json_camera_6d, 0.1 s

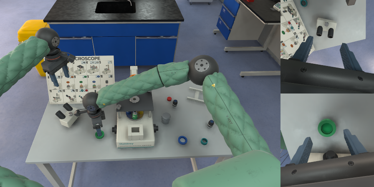R -225 185 1048, -2 71 71, -31 -68 67, 70. L -368 -66 916, -2 71 70, -44 63 -64, 61. Camera 950, 2 -71 -71
{"right": {"position": [-0.225, 0.185, 1.048], "rotation": [-0.952, 0.206, -0.228, -0.307, -0.675, 0.671], "gripper": 0.070}, "left": {"position": [-0.368, -0.066, 0.916], "rotation": [0.898, 0.322, -0.301, -0.440, 0.627, -0.643], "gripper": 0.061}}

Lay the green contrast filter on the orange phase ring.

{"right": {"position": [-0.225, 0.191, 1.054], "rotation": [-0.952, 0.206, -0.228, -0.306, -0.675, 0.671], "gripper": 0.070}, "left": {"position": [-0.369, -0.066, 0.916], "rotation": [0.898, 0.321, -0.301, -0.440, 0.627, -0.643], "gripper": 0.061}}
